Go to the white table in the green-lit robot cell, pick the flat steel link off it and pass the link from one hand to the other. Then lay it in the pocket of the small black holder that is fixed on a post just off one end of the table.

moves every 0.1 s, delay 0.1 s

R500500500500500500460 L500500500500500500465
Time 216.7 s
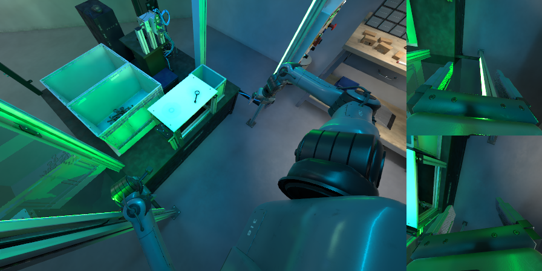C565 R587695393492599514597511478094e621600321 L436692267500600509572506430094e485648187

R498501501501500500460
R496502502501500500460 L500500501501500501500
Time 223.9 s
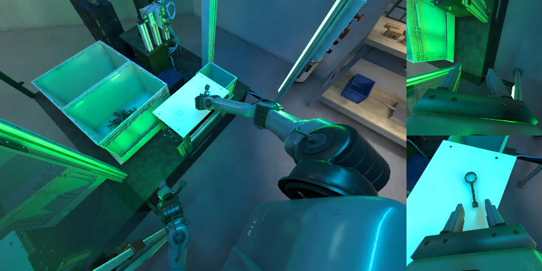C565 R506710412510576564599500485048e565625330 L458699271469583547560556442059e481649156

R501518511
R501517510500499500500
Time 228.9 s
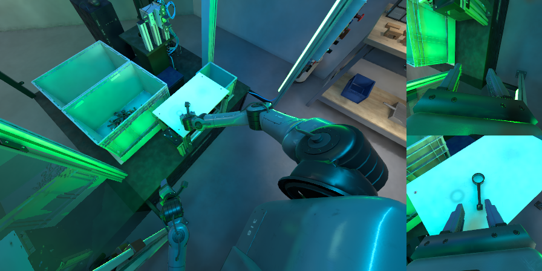C565 R477713387484571568596494528048e559626329 L458703273469581551556558441059e483650156

R506504507494506503500
R504508506496504502500
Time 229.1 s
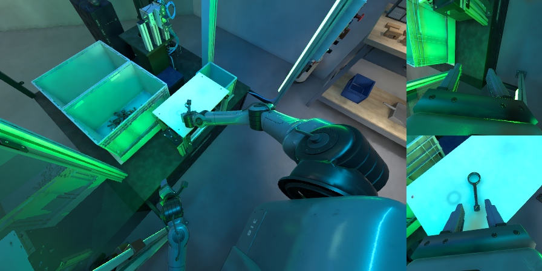C565 R479714389486574565597498524048e560626329 L458703273469581551556558441059e483650156

R501511505498502502500
R500512504499501501500
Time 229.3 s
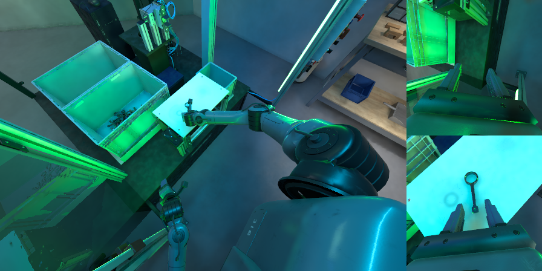C565 R479716390486576564598500521048e560627328 L458703273469580551556558441059e483650156

R499510504
R499506503
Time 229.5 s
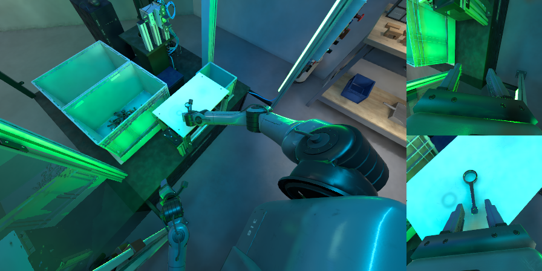C565 R479719391486576563598500520048e558628327 L458703273469581551556558441059e483650156

R500503501
hold
